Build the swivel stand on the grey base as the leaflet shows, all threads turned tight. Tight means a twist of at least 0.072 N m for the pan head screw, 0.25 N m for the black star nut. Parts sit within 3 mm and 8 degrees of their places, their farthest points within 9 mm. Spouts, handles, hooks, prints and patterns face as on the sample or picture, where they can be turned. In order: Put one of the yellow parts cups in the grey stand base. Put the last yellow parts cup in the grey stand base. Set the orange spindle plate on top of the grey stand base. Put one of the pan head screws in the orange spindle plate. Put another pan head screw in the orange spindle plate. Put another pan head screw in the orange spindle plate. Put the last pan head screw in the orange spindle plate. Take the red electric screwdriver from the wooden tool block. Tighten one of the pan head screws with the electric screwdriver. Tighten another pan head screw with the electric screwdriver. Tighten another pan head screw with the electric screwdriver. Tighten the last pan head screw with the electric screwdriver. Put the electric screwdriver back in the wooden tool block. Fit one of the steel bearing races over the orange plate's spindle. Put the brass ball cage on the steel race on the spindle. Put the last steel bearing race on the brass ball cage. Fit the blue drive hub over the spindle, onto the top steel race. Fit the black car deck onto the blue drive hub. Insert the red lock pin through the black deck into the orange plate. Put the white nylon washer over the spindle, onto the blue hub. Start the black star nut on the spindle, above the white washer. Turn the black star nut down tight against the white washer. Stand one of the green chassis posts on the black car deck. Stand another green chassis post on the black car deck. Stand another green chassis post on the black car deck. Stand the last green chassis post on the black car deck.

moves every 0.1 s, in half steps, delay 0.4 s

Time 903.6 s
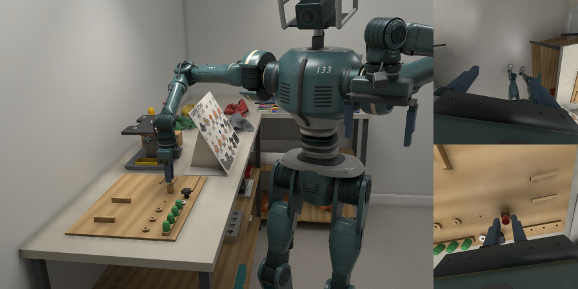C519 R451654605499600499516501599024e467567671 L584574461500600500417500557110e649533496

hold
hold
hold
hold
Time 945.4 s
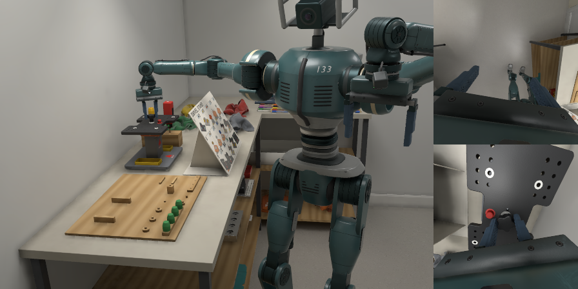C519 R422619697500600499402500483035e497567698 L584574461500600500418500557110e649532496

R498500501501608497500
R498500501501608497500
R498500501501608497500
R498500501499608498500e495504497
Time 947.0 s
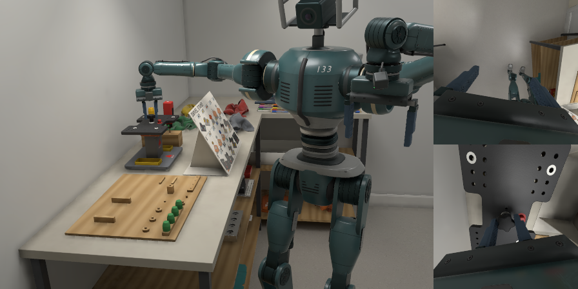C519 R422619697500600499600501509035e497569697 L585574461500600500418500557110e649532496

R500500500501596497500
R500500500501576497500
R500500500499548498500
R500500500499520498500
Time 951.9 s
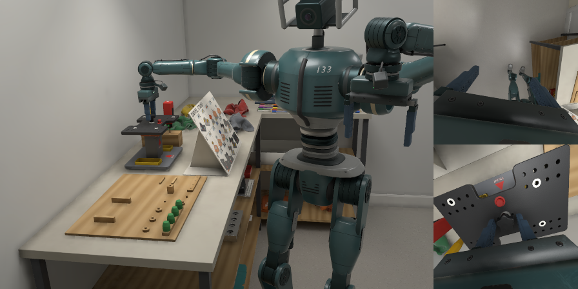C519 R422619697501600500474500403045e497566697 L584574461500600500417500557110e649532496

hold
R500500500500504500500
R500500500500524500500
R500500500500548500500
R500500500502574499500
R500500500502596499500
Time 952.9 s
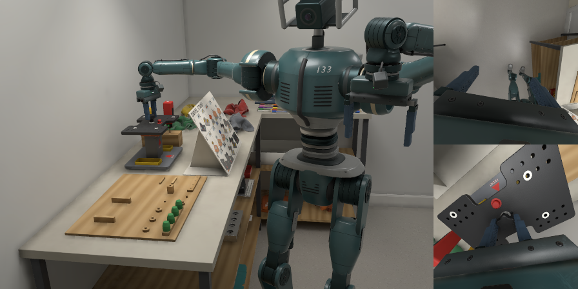C519 R422619697500600499444500417035e497566697 L584574461500600500418500557110e649532496

R499500498503610497500e497506497
R499500498501610497500
R499500498499608498500
R499500498499608498500
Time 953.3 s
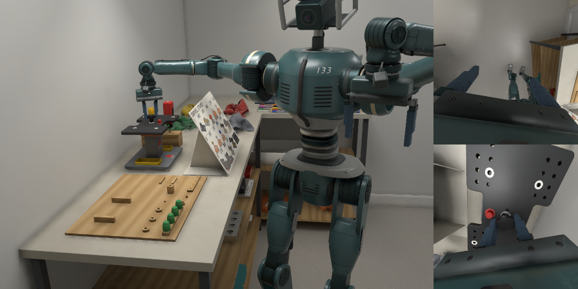C519 R422619698500600499402499482035e497567698 L584574461500600500417500557110e649533496

R497500499499608498500
R497500499499608498500
R497500499499608498500e495506497
R497500499499608498500
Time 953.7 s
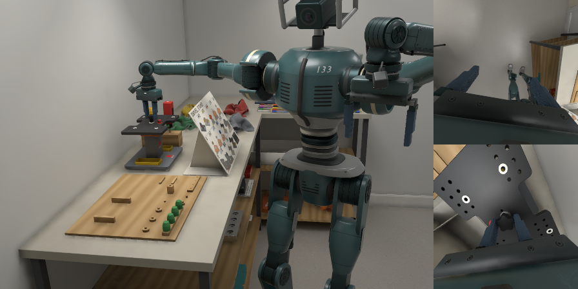C519 R422619698500600500419500559035e497567698 L585574461500600500418500557110e649532496

R498500501500610500500
R498500501502610499500
R498500501502610499500e497504499
R498500501502608499500
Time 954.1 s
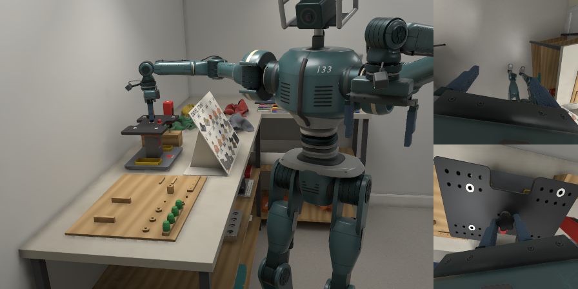C519 R422619697500600500486500599035e497568698 L585574461500600500417500556110e649533496

R498500501502608499500
R498500501501610497500e497506497
R498500501501608497500
R498500501501608497500
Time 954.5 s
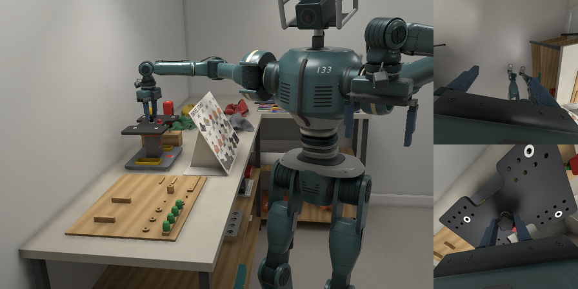C519 R422619697500600500555500584035e497568697 L585574461500600500417500556110e649533496

R499500503501608497500
R499500503501608497500
R501500502501610497500e495508497
R501500502501606497500
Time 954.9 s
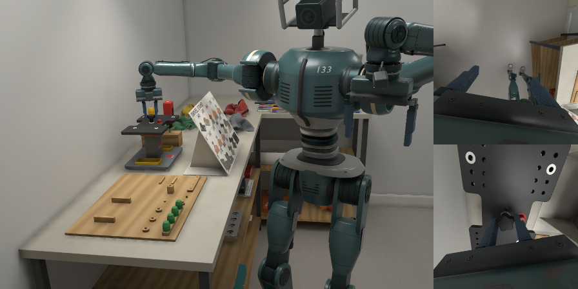C519 R422619697500600499598500518035e497569697 L584574461500600500418500557110e649532496

R501500502501586497500
R500500500501562497500
R500500500499534498500
hold
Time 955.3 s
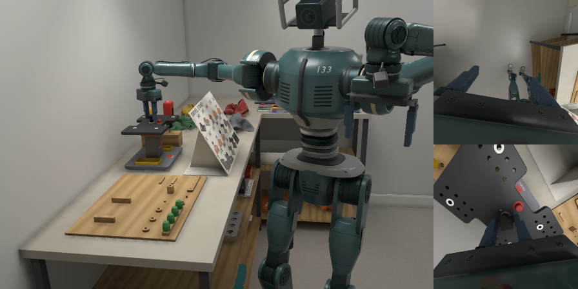C519 R422619697499600500575500434035e497570697 L585574461500600500417500557110e649532496

hold
R500500500499500498510
hold
hold
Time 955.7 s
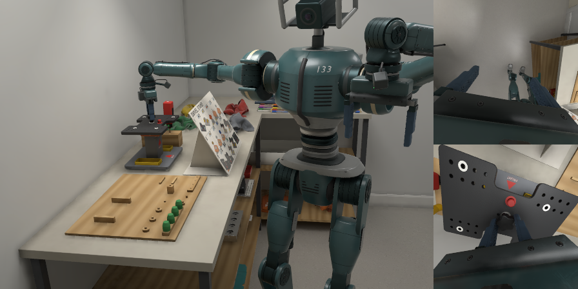C519 R422619697500600500536500407035e497571697 L584574461500600500417500557110e649532496

hold
R500500500500496500500
R500500500500478500500
R500500500500456500500
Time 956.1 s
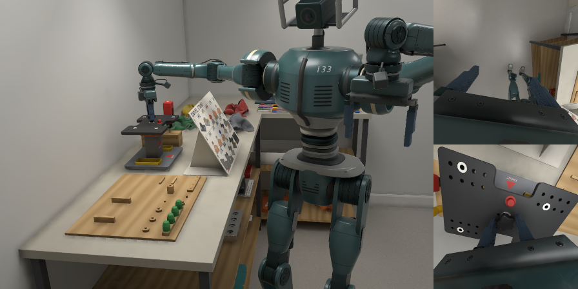C519 R422619697500600500535500406043e497571697 L584574461500600500417500557110e649532496

R500500500500428500500
R500500500498408501500
R500500500498398501500e500504500
R501500502500396500500
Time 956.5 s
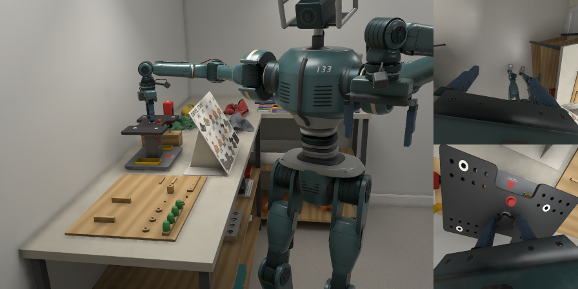C519 R422619697500600500541500409045e496570697 L584574461500600500417500557110e649532496

R500500500500396500500
R500500500498398501500
R500500500498396501500
R500500500500396500500
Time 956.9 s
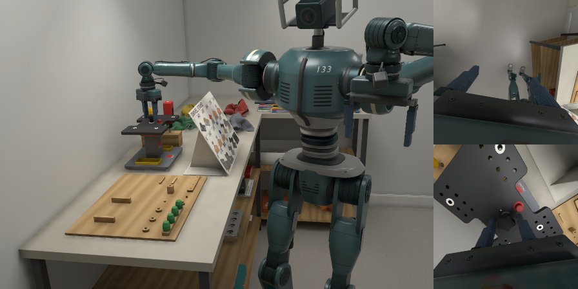C519 R422619697500600500587500451045e497570697 L584574461500600500417500556110e649532496

R500500500500396500500
R500500500500396500500e500500500
R500500500498398501500
R500500500498396501500
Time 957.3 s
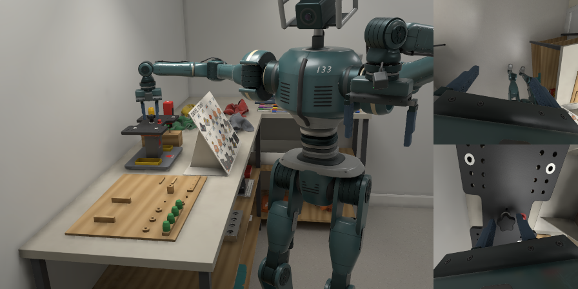C519 R422619697500600500599500516045e497569697 L584574461500600500417500557110e649532496

R500500500500396500500
R500500500500396500500
R500500500500396500500e496500499
R500500500500398500500
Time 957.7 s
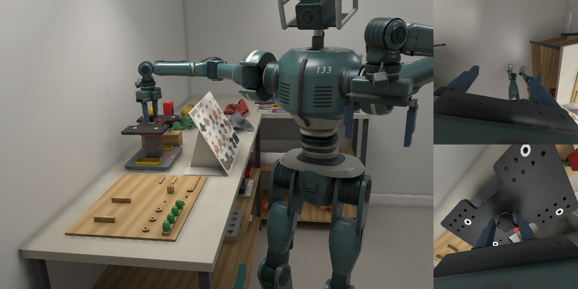C519 R422619697500600500551500586045e497568697 L584574461500600501417500556110e649533496

R500500500500398500500
R500498500500396500500
R500498500498396501500
R500500500498396501500e500502500
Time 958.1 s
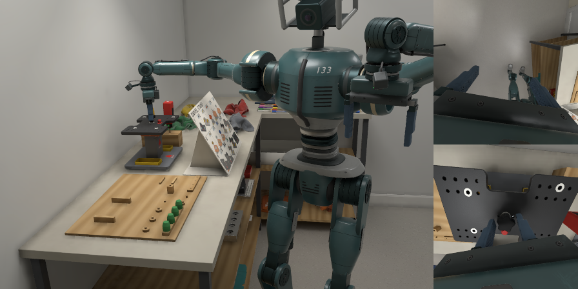C519 R422619697500600500477500597045e497567697 L584574461500600500418500557110e649533496

R500502500500396500500
R500502500500396500500
R500500500500396500500
R500498500498400501500
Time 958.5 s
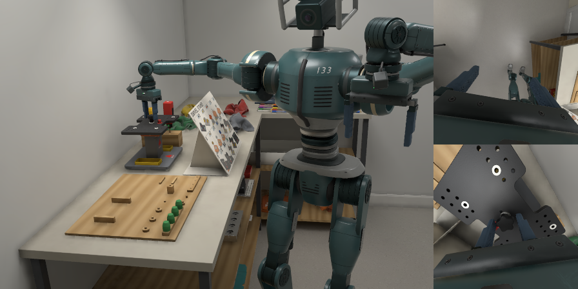C519 R422619697500600500415500553045e497567697 L584574461500600500417500557110e649533496

R500500500498418501500e500502500
R500500500500442500500
R500500500500468500500
hold
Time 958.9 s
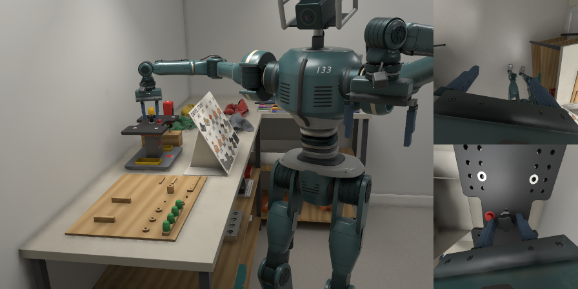C519 R422619697500600500401500489045e497566697 L584574461500600500418500557110e649533496

hold
R500500500500502500475
hold
hold
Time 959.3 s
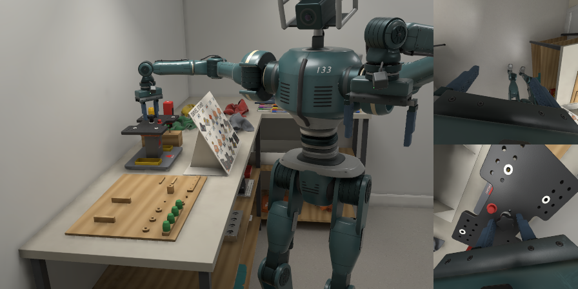C519 R422619697500600500421500439045e497566697 L584574461500600500418500557110e649533496

hold
hold
hold
R500500500500504500500
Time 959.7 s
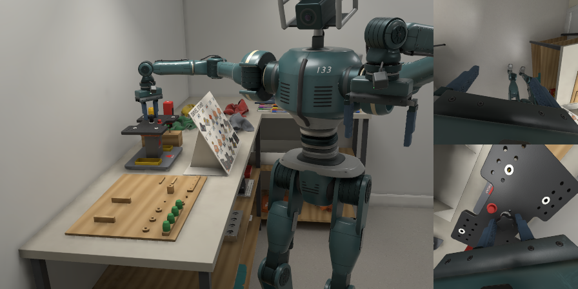C519 R422619697500600500422500438036e497566697 L584574461500600500417500557110e649533496

R500500500500522500500
R500500500500546500500
R500500500502576499500
R500500500502598499500e502508499
R500500500502608499500
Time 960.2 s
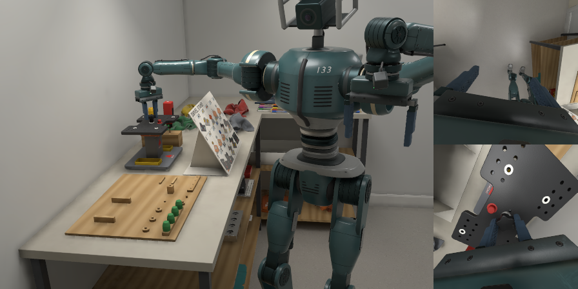C519 R422619697500600500420500440035e497566697 L584574461500600500417500557110e649533496

R500500500502610499500
R500500500502610499500
R500500500501610497500
R500500500501610497500
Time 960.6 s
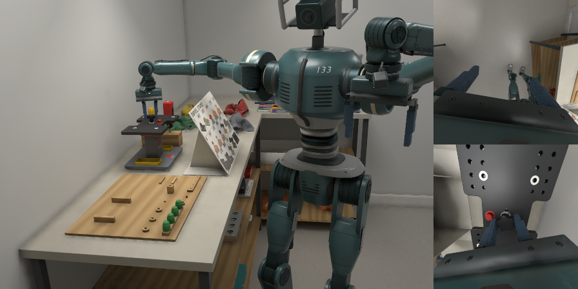C519 R422619697500600499401500486035e497567697 L584574461500600500418500557110e649533496

R498500501501610497500e497508497
R498500501501610497500
R498500501502610499500
R498500501502610499500
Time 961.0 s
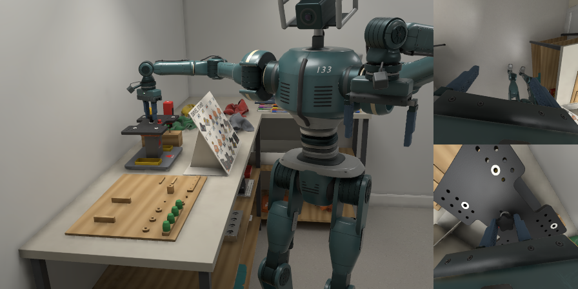C519 R422619697500600500429500570035e497567698 L585574461500600500418500557110e649533496

R498500501502606499500
R498500501502588499500
R498500501502564499500
R498500501502534499500
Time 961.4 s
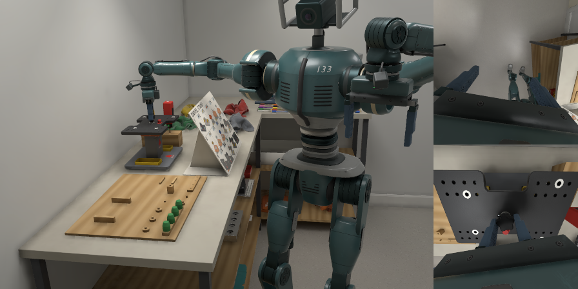C519 R422619697500600500503500600035e497568697 L585574461500600500417500557110e649532496

R498500501502512499500
hold
hold
R498500501502514499500e497504499
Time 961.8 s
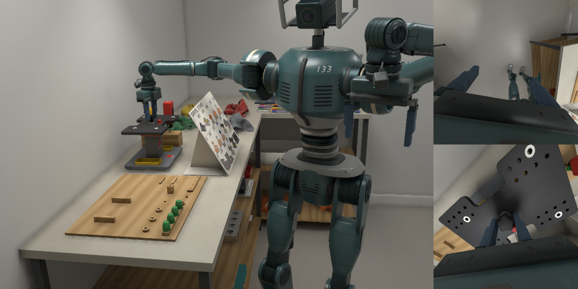C519 R422619697500600499557501582035e497568697 L585574461500600500417500557110e649532496

R498500501502528499500
R498500501502532499500
R498500501502530499500
R498500501502520499500
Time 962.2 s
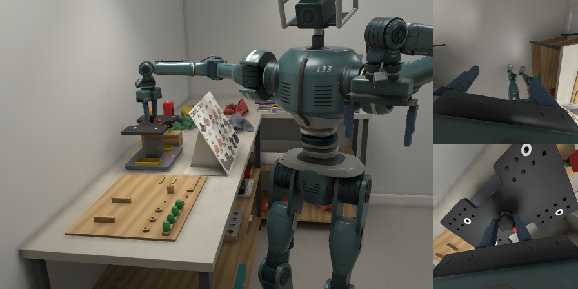C519 R422619697500600499559501581035e497568697 L585574461500600500417500556110e649532496

hold
hold
R498500501502502499513
hold
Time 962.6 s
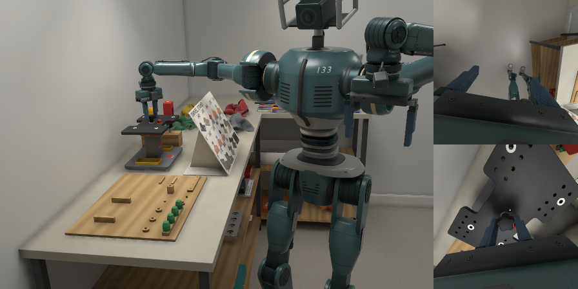C519 R422619697500600499573501568035e497568697 L585574461500600500417500557110e649533496

hold
hold
hold
hold
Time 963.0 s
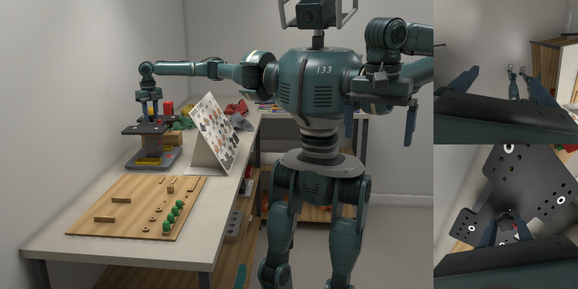C519 R422619697500600500575500566038e497568697 L585574461500600500418500557110e649533496

R500486500
R501468497500500500488
R505458482500498500500
R510460459501496502500
R516478430501492504500
